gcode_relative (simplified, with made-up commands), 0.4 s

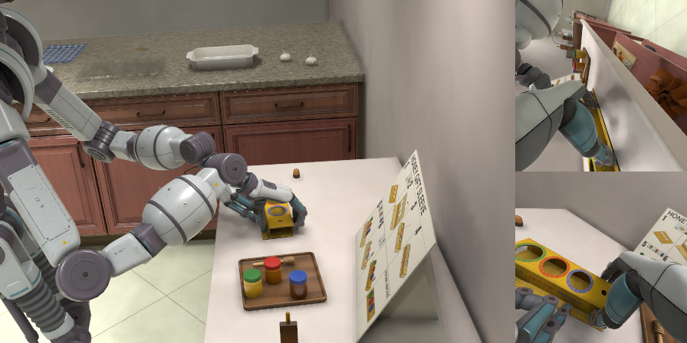R 695 -243 889, 8 7 -99, 99 -13 7, 65, tips 21 15 153, 30 101 155, 6 101 155. L 654 -117 875, 73 -8 -68, 13 99 1, 69, tips 18 2 154, 18 -120 154, 9 -54 90. Camera 330 -1685 1815, 19 87 -45, 97 -25 -7

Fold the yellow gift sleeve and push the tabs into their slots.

T1 G91 G1 X1.0 Y-0.8 Z3.9 A0.8 B5.8 C-0.2 S49.8
T1 M100 (thumb) 0.2 -3.0 0.8
T1 M100 (index) -0.5 1.3 0.4
T2 G91 G1 X-0.1 Y-0.1 Z0.0 A0.0 B0.0 C0.0 S66.4
T2 M100 (thumb) 0.2 0.8 0.0
T2 M100 (index) 0.1 -0.8 0.2
T2 M100 (middle) 0.0 0.1 -3.6
